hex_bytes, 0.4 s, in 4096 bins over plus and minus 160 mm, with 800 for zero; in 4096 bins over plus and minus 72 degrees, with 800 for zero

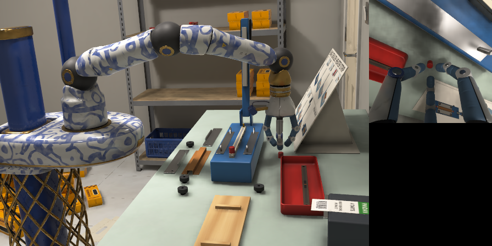R 258 450 1265, -1 100 0, 26 0 97, 26, tips 0 -21 146, 18 11 146, -18 11 146. Base. Camera 1367, -2 28 96, 100 7 0

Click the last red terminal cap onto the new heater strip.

8017FE81F800800800D13800800800800800800800800800800800800
